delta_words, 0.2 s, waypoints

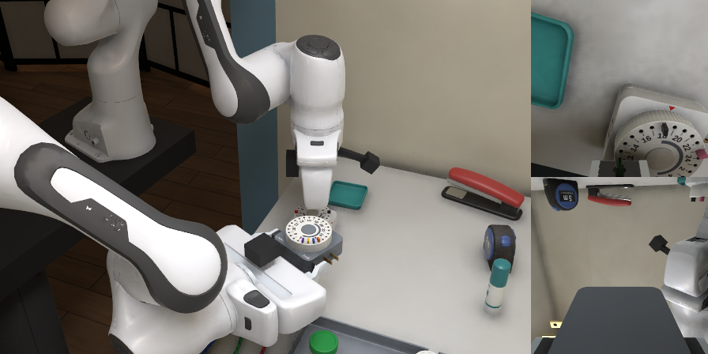R 29 625 720, 75 0 66, -66 0 75, 75. L 73 693 958, 1 100 0, -6 0 -100, 5. Camera 757, -1 56 83, 100 2 0

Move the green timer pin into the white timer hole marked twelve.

R right 0 close 10 L down 5 close 5
